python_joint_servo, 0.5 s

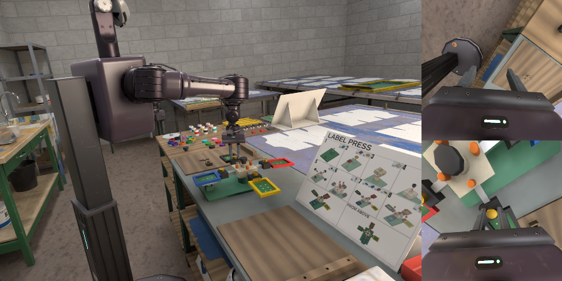R joints 80 19 -98 68 -75 -5 101, 546 -101 103, 0 0 -100, -62 78 0, 25. L joints 123 70 -132 130 -75 2 59, 356 289 212, 0 0 -100, 100 5 0, 70. Torso joints 815. Base. Camera -350 -961 575, 63 72 -29, 73 -67 -9
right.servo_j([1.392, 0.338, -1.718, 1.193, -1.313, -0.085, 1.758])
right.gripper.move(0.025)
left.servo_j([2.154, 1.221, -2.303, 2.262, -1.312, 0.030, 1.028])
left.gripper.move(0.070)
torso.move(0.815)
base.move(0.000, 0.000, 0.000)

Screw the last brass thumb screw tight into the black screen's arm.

right.servo_j([1.401, 0.334, -1.730, 1.197, -1.312, -0.076, 2.178])
right.gripper.move(0.014)
left.servo_j([2.157, 1.222, -2.301, 2.263, -1.316, 0.033, 1.028])
torso.move(0.814)
base.move(0.000, 0.000, 0.001)
